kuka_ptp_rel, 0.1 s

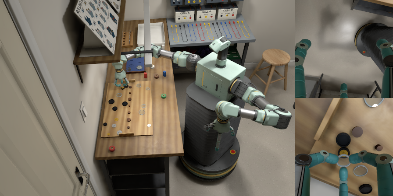R joints 88 77 -84 73 -129 115 85, 431 -611 48, -1 0 -100, 59 81 0, 25, tips 0 -21 132, 18 10 133, -18 10 133. L joints 128 58 -106 113 -107 121 -77, 404 304 213, 0 0 -100, 0 -100 0, 142, tips 0 82 147, 71 -41 147, -71 -41 147. Torso joints 266. Base. Camera 1246 760 1451, -43 -56 -71, -75 66 -6

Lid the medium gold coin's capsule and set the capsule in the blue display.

R: PTP_REL {A1 -0.86, A2 -0.02, A3 0.15, A4 0.02, A5 0.53, A6 -1.03, A7 0.57}
R: GRIP(9.8)
